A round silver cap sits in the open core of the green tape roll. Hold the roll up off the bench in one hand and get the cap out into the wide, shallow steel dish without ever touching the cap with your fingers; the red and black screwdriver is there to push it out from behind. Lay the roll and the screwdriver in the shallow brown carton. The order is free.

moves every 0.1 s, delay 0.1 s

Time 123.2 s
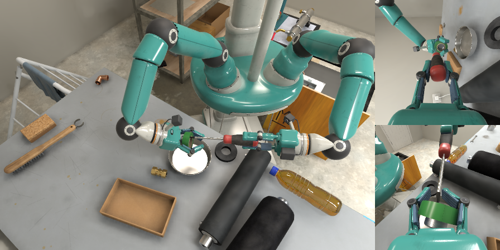C555 R518670352592540502502500400049e489609408 L552656346403516518515598490029e632618398

L488500504
L487501504
L487501504
hold
hold
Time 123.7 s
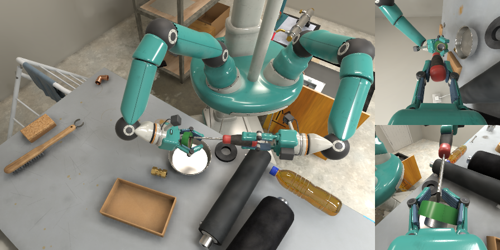C555 R518670352592540502502500400049e488609408 L551656346403516518514598490029e631618398

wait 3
L490501504
R511499500500499503508 L491501504
L492500504
L492500503
R508498500 L492500503
hold
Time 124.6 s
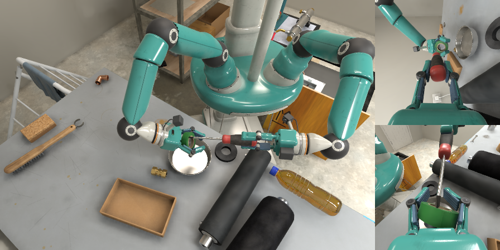C555 R519670352591541502503500400053e489608408 L551656346403516518514598490029e631618398

L497500503
hold
hold
hold
hold
